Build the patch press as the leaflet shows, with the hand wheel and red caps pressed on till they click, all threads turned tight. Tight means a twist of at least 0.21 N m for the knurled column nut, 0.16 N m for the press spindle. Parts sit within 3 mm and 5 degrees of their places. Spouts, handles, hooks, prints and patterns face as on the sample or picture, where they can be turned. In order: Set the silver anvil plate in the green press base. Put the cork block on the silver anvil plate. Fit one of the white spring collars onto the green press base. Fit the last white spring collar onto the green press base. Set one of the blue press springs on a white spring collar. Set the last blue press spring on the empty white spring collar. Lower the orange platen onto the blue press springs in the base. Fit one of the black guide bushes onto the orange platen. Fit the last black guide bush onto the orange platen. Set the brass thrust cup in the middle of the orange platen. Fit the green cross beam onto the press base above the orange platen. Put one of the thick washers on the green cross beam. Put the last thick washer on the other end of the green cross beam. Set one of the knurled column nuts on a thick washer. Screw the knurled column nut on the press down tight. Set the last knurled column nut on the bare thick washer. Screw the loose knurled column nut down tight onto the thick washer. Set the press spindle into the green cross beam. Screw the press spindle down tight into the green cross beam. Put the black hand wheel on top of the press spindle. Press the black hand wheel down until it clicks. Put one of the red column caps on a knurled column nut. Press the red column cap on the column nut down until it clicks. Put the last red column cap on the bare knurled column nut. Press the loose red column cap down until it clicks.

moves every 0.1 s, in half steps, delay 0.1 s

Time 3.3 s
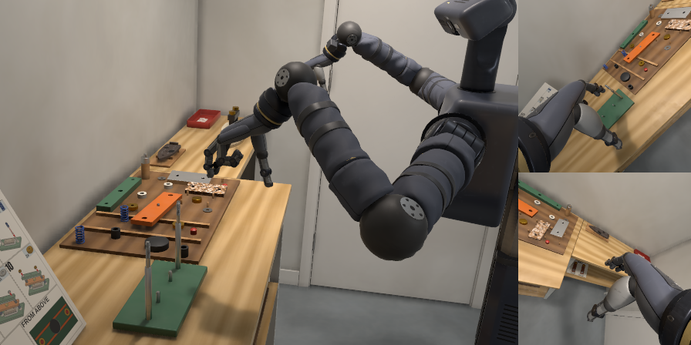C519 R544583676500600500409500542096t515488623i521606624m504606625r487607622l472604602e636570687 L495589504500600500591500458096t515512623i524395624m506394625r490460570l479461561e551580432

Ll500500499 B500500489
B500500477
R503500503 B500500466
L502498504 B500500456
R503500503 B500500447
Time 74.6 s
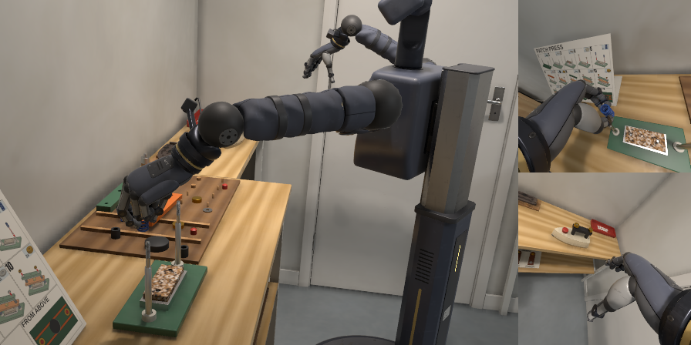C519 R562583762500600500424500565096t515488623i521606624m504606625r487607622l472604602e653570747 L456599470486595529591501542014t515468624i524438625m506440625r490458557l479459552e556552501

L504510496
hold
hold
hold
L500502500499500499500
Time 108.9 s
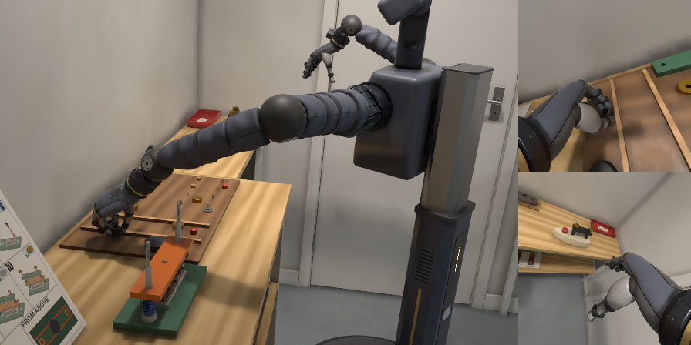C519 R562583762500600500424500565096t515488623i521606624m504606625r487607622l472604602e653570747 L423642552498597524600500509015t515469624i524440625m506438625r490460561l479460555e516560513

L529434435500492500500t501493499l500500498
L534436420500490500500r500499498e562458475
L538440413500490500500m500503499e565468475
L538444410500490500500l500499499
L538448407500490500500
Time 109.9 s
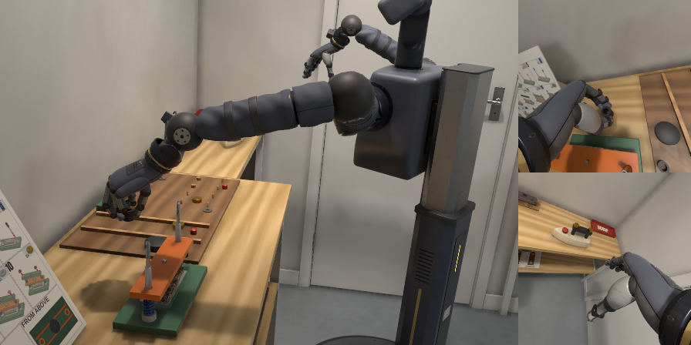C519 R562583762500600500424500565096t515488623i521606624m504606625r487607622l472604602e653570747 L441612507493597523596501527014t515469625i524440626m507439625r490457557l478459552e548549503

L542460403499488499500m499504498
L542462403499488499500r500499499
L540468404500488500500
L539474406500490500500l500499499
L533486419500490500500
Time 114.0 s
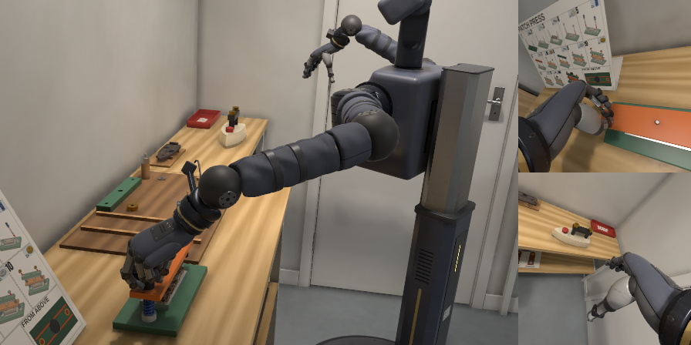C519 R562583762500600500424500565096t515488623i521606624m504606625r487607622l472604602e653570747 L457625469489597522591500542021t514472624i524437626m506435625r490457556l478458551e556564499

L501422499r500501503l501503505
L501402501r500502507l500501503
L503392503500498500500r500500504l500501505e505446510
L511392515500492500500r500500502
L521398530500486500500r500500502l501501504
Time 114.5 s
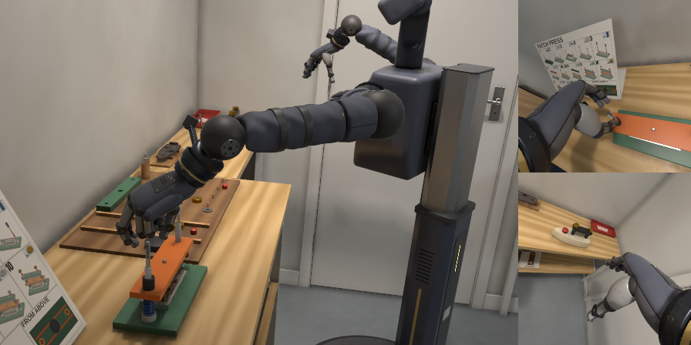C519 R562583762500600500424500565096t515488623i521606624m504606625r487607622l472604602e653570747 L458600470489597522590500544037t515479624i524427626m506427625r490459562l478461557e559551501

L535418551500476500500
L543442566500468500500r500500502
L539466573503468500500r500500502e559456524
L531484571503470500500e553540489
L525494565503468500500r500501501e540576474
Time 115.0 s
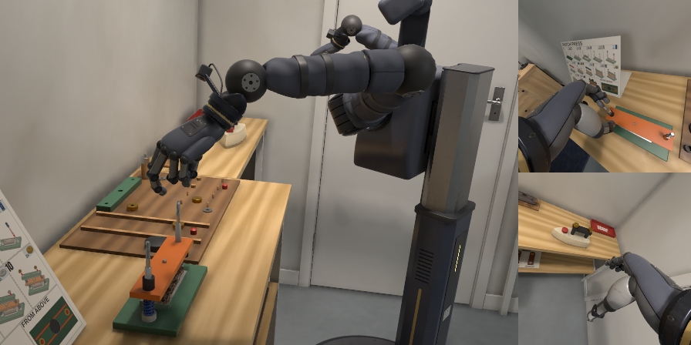C519 R562583763500600500424500565096t515488623i521606624m504606625r487607622l472604602e653570747 L467586487484597518576500565037t515479624i524427626m506427625r490459565l479461559e573539506

L523500567500464500500r500501501e522558482
L520506577500462500500e504532490
L513510584500462500500e484526488
L506520586501462499500e461532484
L500530584501462499500e441526485
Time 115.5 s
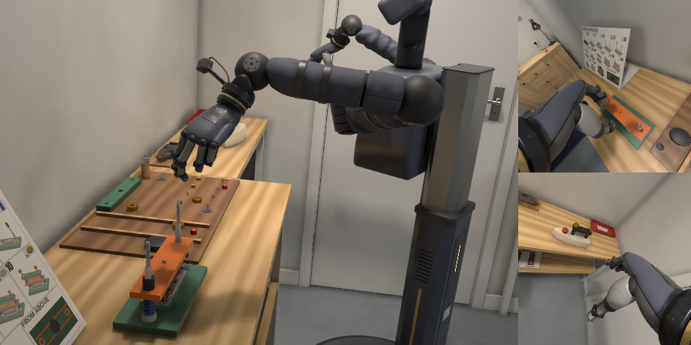C519 R562583762500600500424500565096t515488623i521606624m504606625r487607622l472604602e653570747 L472588507478597511549501587037t515479624i524427626m506427625r490460566l479461559e573550502

L493540583501462499500e424508491
L486552584501464499500
L480564585501466499500e394486507
L479576578501468499500e389494513
L481590563503472500500
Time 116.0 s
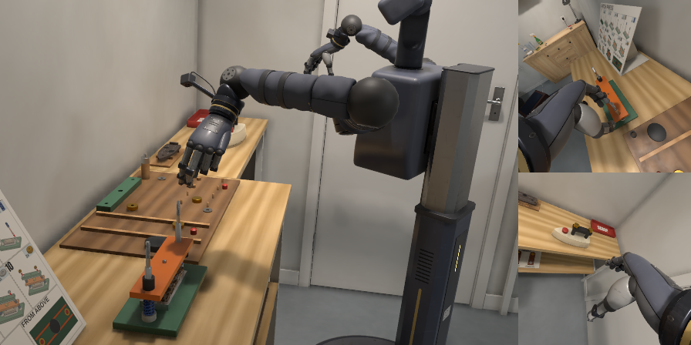C519 R562583762500600500424500565096t515488623i521606624m504606625r487607622l472604602e653570747 L468603529476597504518501598037t515479624i524427626m506427625r490460566l479461559e548550503

L485600543503480500500
L490604523501488499500
L496606510e454524510
L500596503e468524506
L500580500
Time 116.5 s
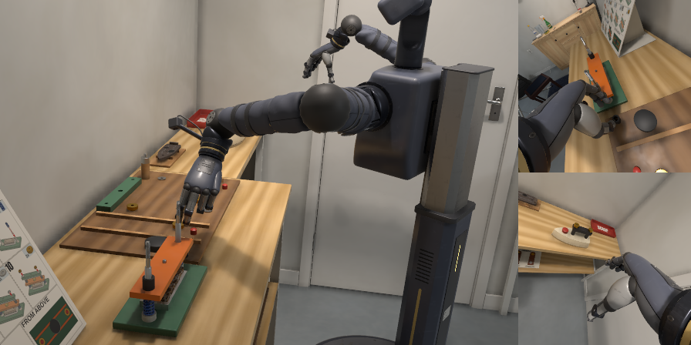C519 R562583762500600500424500565096t515488623i521606624m504606625r487607622l472604602e653570747 L466630535476597502508500600037t515479624i524427626m506427625r490460566l479461559e532556506

L500558500
L501538499
L503520500
L501508499m501500500
Lm501499500
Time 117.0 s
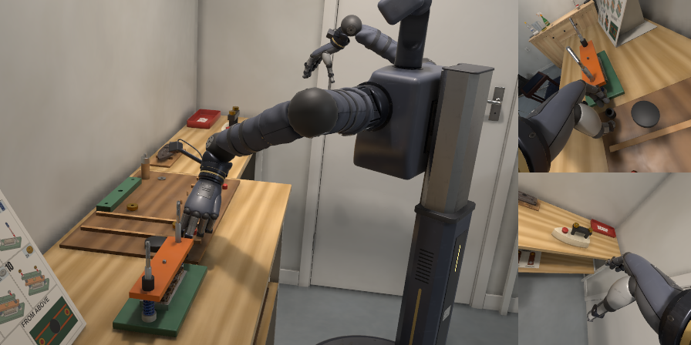C519 R562583762500600500424500565096t515488623i521606624m504606625r487607622l472604602e653570747 L466640535476597502508500600037t515479624i524427626m506428625r490460566l479461559e528557507

hold
hold
L497506495501500501500
L497514492
L498522490
L498528490m500496501
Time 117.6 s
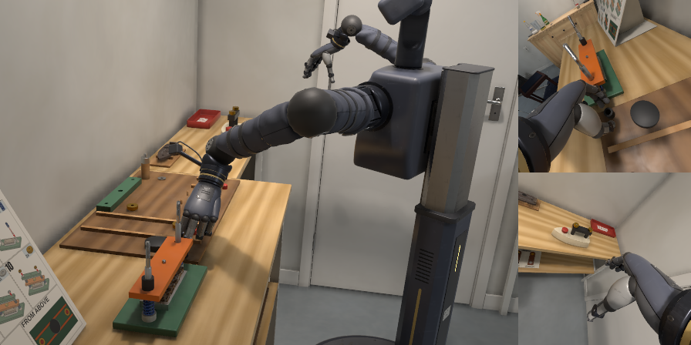C519 R562583762500600500424500565096t515488623i521606624m504606625r487607622l472604602e653570747 L466642535475597502508500600036t515479624i524427626m507430625r490460566l479461559e527558508

L497524492
L498516493m500495501
hold
L501500499
L501500499
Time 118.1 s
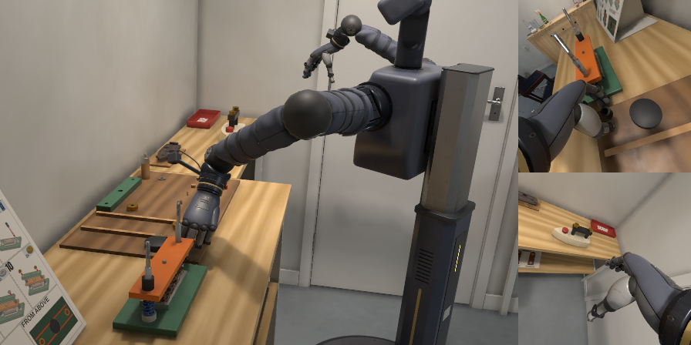C519 R562583762500600500424500565096t515488623i521606624m504606625r487607622l472604602e653570747 L465646534476597502508500600037t515479624i524427626m507426626r490460566l479461559e526558508

Lm500498500
Lt500496500i500505500m500504500
Lt500495500i500506500m500506500
Lt500495500i500506500m500506500
Lt500496500i500506500m500506499
Lt500496500i500506500m500506499
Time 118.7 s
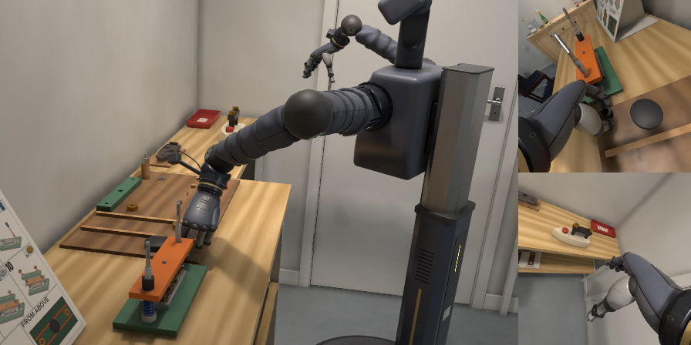C519 R562583762500600500424500565096t515488623i521606624m504606625r487607622l472604602e653570747 L465646534476597502508500600026t515474624i524434626m507433626r490460566l479461559e526558508

Lt500496500i500506500m500506500
Lt500496500i500506500m500505500
Lt500496500i500506500m500505500
Lt500501500i500502500m500506500
Lt500496499i499503499m500502499
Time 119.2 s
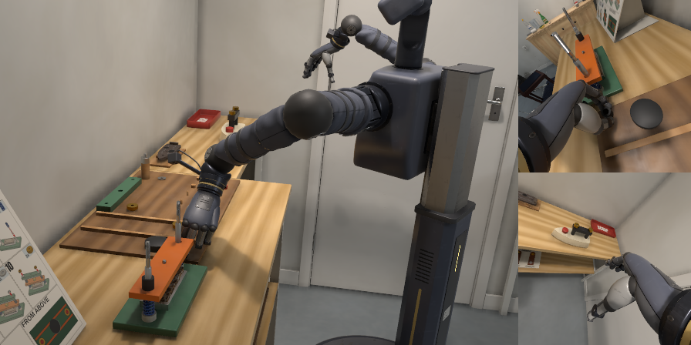C519 R562583762500600500424500565096t515488623i521606624m504606625r487607622l472604602e653570747 L465646534476597502508500600016t515472625i524441626m507440626r490460566l479461559e526558508

Lt501491497i499504498m499502498r500500498l500500499
Lt501489497r500500497l501500497
Lt501492498i500503499
Lt501494499m500503499r500500497
L500498500i499504499r500500497l500500498
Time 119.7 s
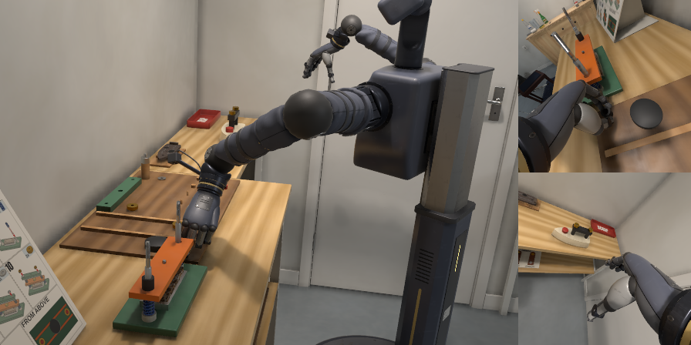C519 R562583762500600500424500565096t515488623i521606624m504606625r487607622l472604602e653570747 L465646534476597503508499600015t515470624i524441626m506439625r490460563l479461556e526558508

L500488500l500500498
L500474500
L500450500r500499498l500499498
L501428499
L500410500
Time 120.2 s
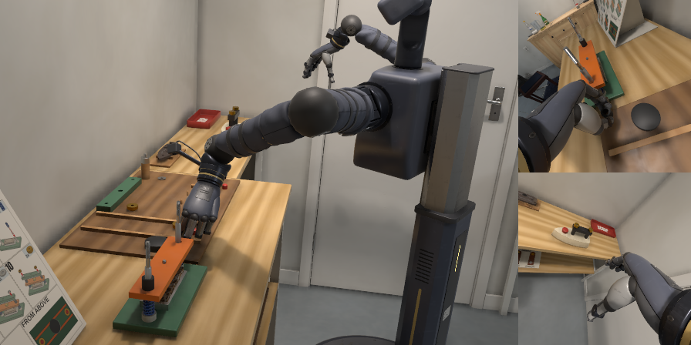C519 R562583762500600500424500565096t515488623i521606624m504606625r487607622l472604602e653570747 L465636534476597502508500600015t515470624i524441626m506439625r490459559l479460553e530556507

L500400500500504500500r500499499l500499499e542490486
L501404493500514500500t501493498
L501416484500526500500t501492498r500499499
L500432482500534500500t501491498r499499498l500499499
L499444480500536500500i499505498m500504498
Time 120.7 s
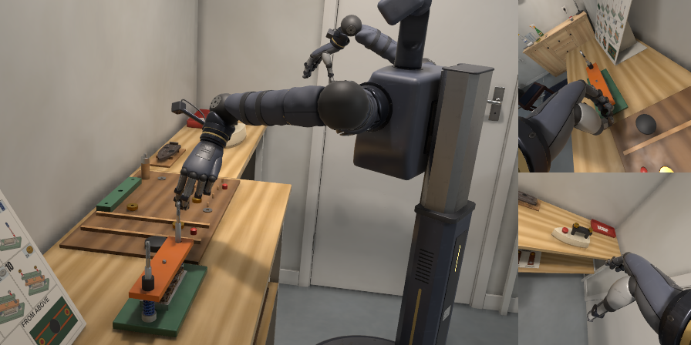C519 R562583762500600500424500565096t515488623i521606624m504606625r487607622l472604602e653570747 L466612532477597506525499597015t515470624i524441626m506439625r490458558l478459552e545551503

L498452482499536501500
L498456482499536501500r500499499l500500499
L499460480500536500500
L497462479500534500500
L499464480501534501500
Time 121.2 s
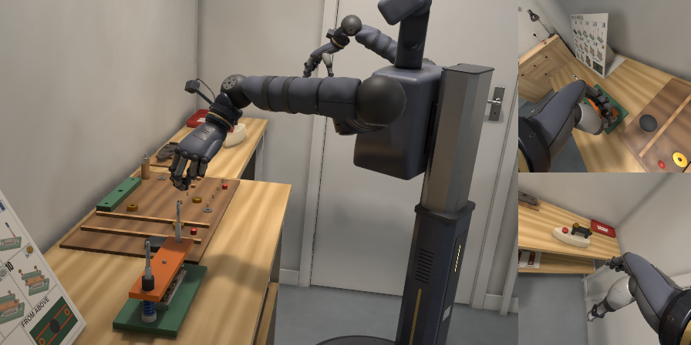C519 R562583762500600500424500565096t515488623i521606624m504606625r487607622l472604602e653570747 L465600527480597513555500584014t515470624i524442625m506440625r490457556l478458551e560549502

L499466480500536500500
L499468480500536500500
L498468482500536500500
L498472482500536500500
L497474479499536501500
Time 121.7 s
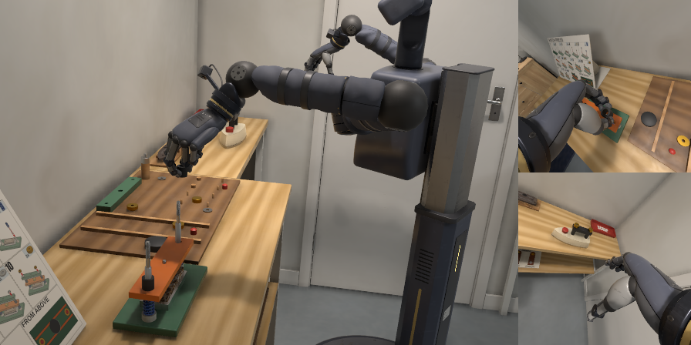C519 R562583762500600500424500565096t515488623i521606624m504606625r487607622l472604602e653570747 L465592522485597520579500561014t515470624i524442625m506440625r490457556l478458551e569551502

L499478480500536503500e512526495
L498482482500536500500e504530493
L498488482500534500500
L498498485500532500500
L498524487500524500500
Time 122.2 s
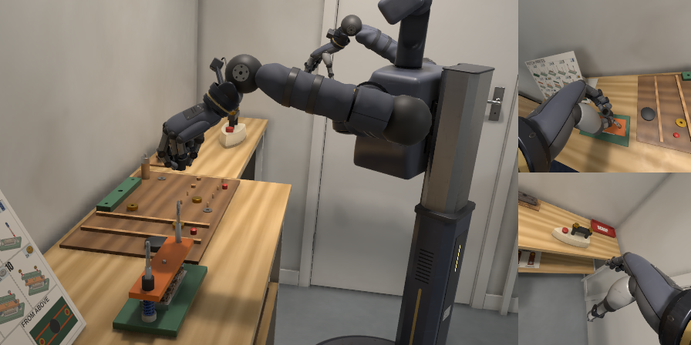C519 R562583762500600500424500565096t515488623i521606624m504606625r487607622l472604602e653570747 L464588517491597524594500533014t515470624i524442625m506440625r490457556l478458551e570558500

L500548492500514500500
L501558496500506500500
L501556499
L500544500
L500528503499500499500
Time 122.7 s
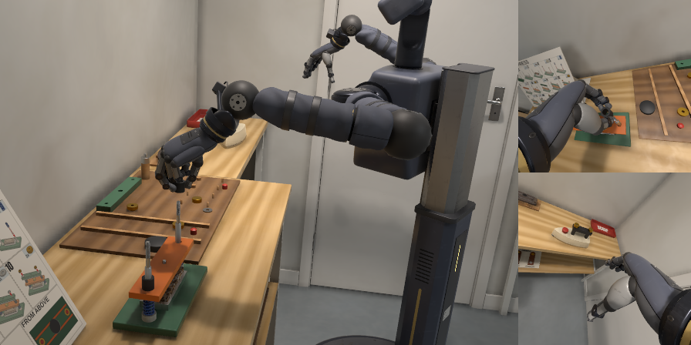C519 R562583762500600500424500565096t515488623i521606624m504606625r487607622l472604602e653570747 L464601516493597524596500526014t515470624i524442625m506440625r490457556l478458551e571564500

L501512501
hold
hold
hold
L497506500
L496512502
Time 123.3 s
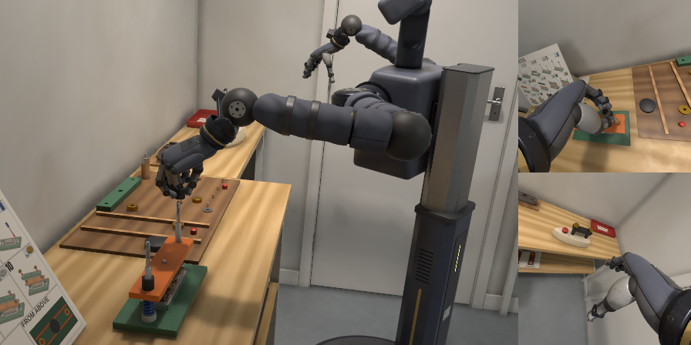C519 R562583762500600500424500565096t515488623i521606624m504606625r487607622l472604602e653570747 L464603516494597524596500526014t515470624i524442625m506440625r490457556l478458551e570564500

L496514502
L499516501
L500522500
L500528500
L500538500i499504499m500503499r500500499
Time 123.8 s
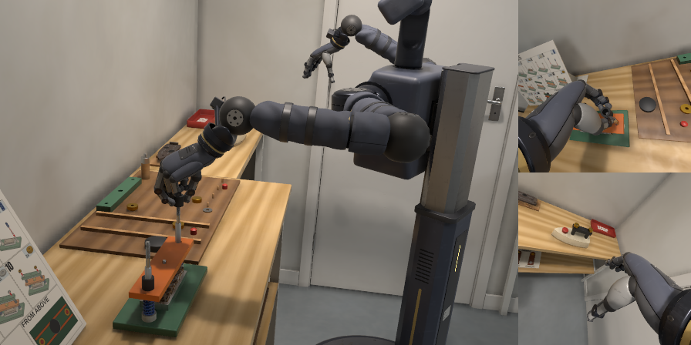C519 R562583762500600500424500565096t515488623i521606624m504606625r487607622l472604602e653570747 L464609516494597524596500526014t515470624i524442625m506440625r490457556l478458551e570565499

L500542500
L500536500
L500526500e501518499
L503524500e500512500
L501526501e497508500
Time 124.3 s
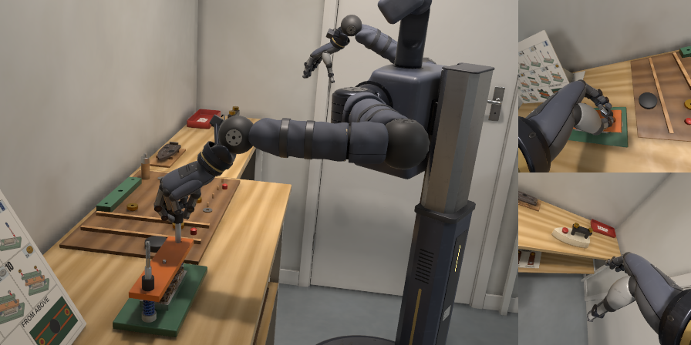C519 R562583762500600500424500565096t515488623i521606624m504606625r487607622l472604602e653570747 L464617517494597524596500526014t515470624i524441626m506439625r490457556l478458551e570568499

L500532500
L500536500
L500534500
L500526500
L500518500
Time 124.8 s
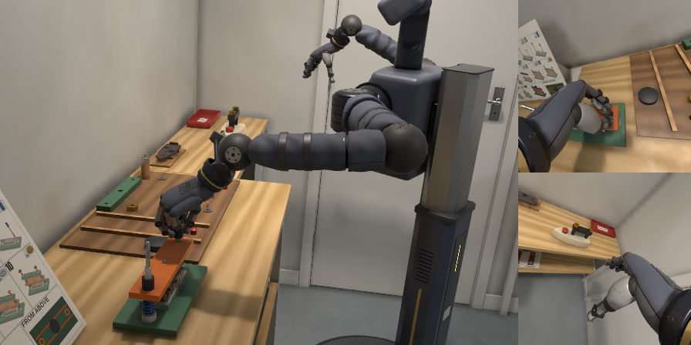C519 R562583762500600500424500565096t515488623i521606624m504606625r487607622l472604602e653570747 L464626517494597524596500526014t515470624i524441626m506439625r490457556l478458551e570570499

L500512500
hold
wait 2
Lt500496499i500502499m500502499
L500498500t500501500i500501500m500501500
Lt500502500i500498500m500498500
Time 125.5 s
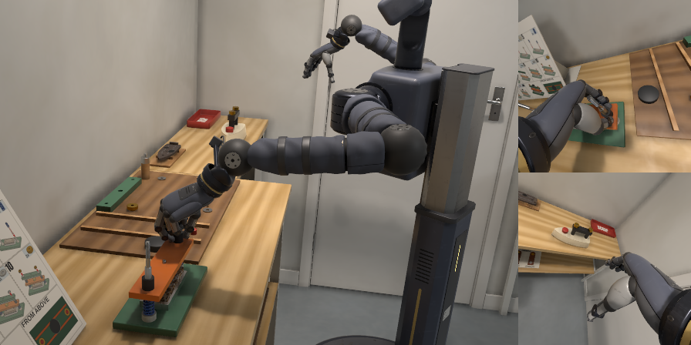C519 R562583762500600500424500565096t515488623i521606624m504606625r487607622l472604602e653570747 L464628517494597524596500526015t515470624i524441626m506439625r490457556l478458551e569570499

L500496500t500503500i500497500m500497500
L500488500t500503500i500496500m500496500
L501474499t500507500i500489500m500492500r500501502l500501501
L501448499t500510500i500486500m500488500r500503503l501503503
L500424500t500508500r500502506l500501504
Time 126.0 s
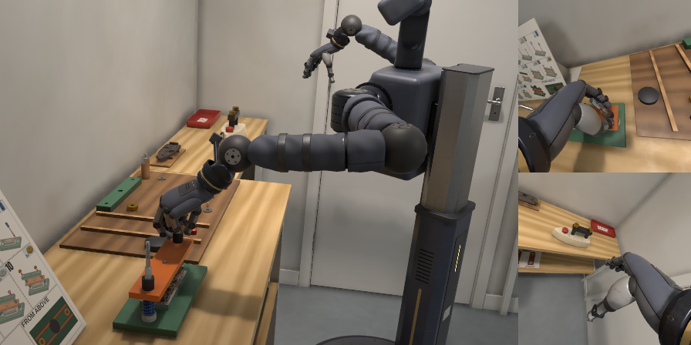C519 R562583762500600500424500565096t515488623i521606624m504606625r487607622l472604602e653570747 L464624516494597524596500526028t515476624i524433626m506432625r490458557l478459551e570568499

L501416501r500501504l501501503e504482501
L500420503l500499504e500488500
L499436510500504500500r500499504l501501504e494488500
L497458524499508499500l501501504
L494480554496514499500
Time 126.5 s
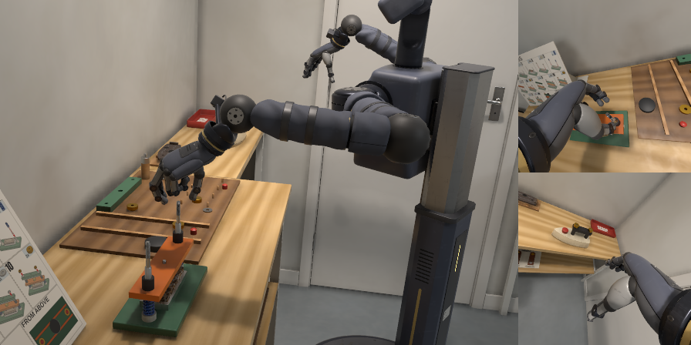C519 R562583762500600500424500565096t515488623i521606624m504606625r487607622l472604602e653570747 L464604518494597523597500525043t514483624i524424626m507424625r490459563l478461558e569564499

L492498584494520500500r500500502
L494514602493526499500r500501501
L496522609493528499500r500501501
L495526611493528499500
L497530611493528499500e438504503
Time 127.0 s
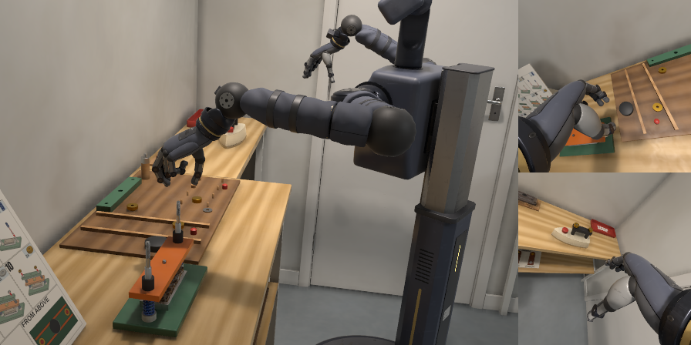C519 R562583762500600500424500565096t515488623i521606624m504606625r487607622l472604602e653570747 L463606542499598518600500504043t514483624i524424626m506424625r490460566l479461559e559561499

L499534609493528502500
L500536608493528502500
L503538607493528502500
L504540606493528502500
L504542606493526502500
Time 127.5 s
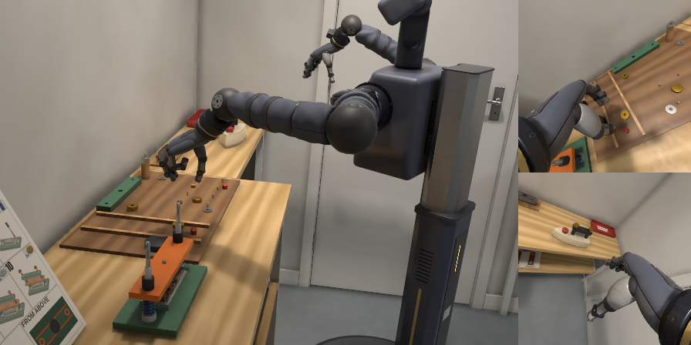C519 R562583762500600500424500565096t515488623i521606624m504606625r487607622l472604602e653570747 L463615571502599510597500478043t514483624i524424626m506424625r490460566l479461559e539563502

L507544606493526502500
L508546604495526503500
L508548602495526503500
L509552597495526503500
L510554590495524503500
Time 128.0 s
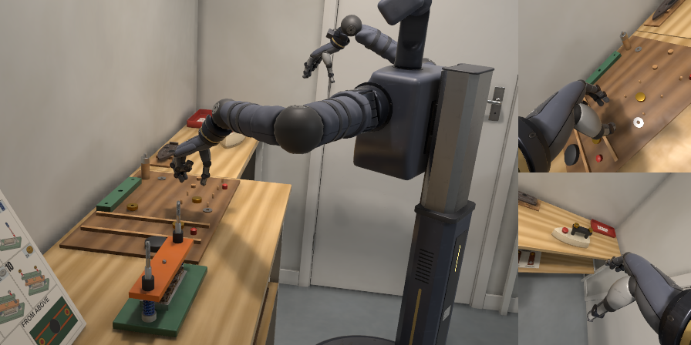C519 R562583762500600500424500565096t515488623i521606624m504606625r487607622l472604602e653570747 L465628599502600504589500455043t514483624i524424626m506424625r490460566l479461559e515568513

L510550573495518503500
L509544553497514503500
L504534531
L504522514499504501500
L502510504
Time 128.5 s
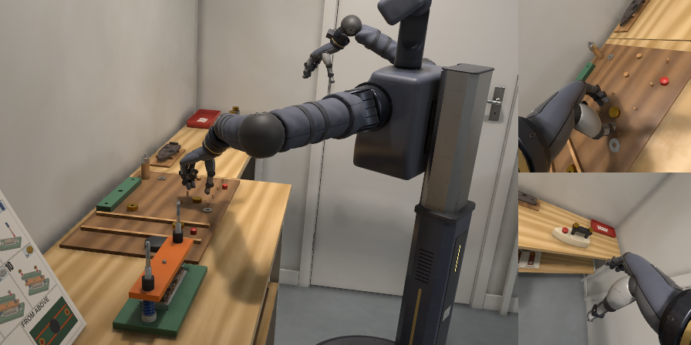C519 R562583762500600500424500565096t515488623i521606624m504606625r487607622l472604602e653570747 L466639614500600500582500443043t514483624i524424626m506424625r490460566l479461559e504574522

L500504500
hold
hold
L496506502
L493516502503500500500
